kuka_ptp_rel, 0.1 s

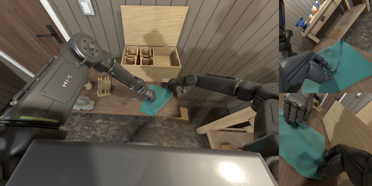R joints 75 50 -109 84 102 -24 -28, 546 -210 24, 0 1 -100, 62 78 0, 16, tips 13 23 104, 20 53 105, 5 51 106, -8 34 55, -18 33 50. L joints 97 1 -147 88 29 9 54, 442 -56 14, 10 -1 -99, 14 99 0, 11, tips 13 -26 104, 20 -50 106, 5 -49 106, -8 -34 55, -18 -33 50. Torso joints 757. Base. Head 3 57. Camera 123 2 613, 54 3 -84, 5 -100 0

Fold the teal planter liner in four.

R: GRIP(7.8)
R: SET_thumb({thumb_x 0.0, thumb_y 1.1, thumb_z 0.0})
R: SET_index({index_x 0.0, index_y -1.4, index_z 0.0})
R: SET_middle({middle_x 0.0, middle_y -1.9, middle_z 0.0})
L: GRIP(1.4)
L: SET_thumb({thumb_x 0.0, thumb_y -1.2, thumb_z 0.0})
L: SET_index({index_x 0.0, index_y 1.7, index_z -0.4})
L: SET_middle({middle_x 0.0, middle_y 1.9, middle_z -0.5})
